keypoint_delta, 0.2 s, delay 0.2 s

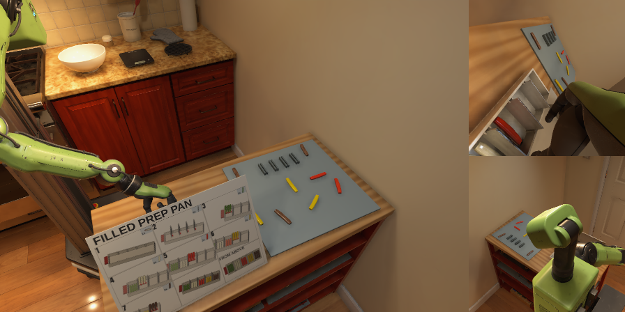R -231 742 496, 19 90 -40, 91 -1 42, 33, tips 15 10 124, 15 74 125, 7 42 71, -10 40 65. Base. Camera 830, -1 69 72, 100 1 0

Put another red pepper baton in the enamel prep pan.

R519481500474500507464502476t500511501i500499501m500502502r500500501 B500500500
